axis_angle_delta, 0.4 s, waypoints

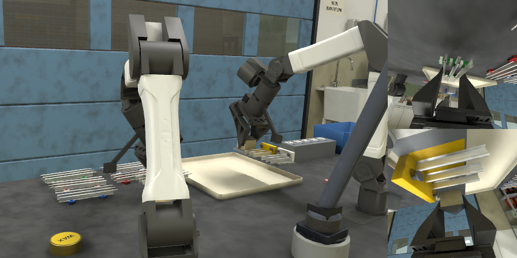R 414 -226 103, 58 -5 -81, 11 99 2, 44. L 411 85 51, -6 -57 -82, 100 -7 -3, 37. Camera -381 620 366, 76 -62 -20, -62 -78 5

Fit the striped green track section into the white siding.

right position: 0.0 0.0 0.0; gripper: 3.4
left position: -4.9 -4.8 3.9; rotation: -0.42 -0.28 -0.86 2.1; gripper: 2.7
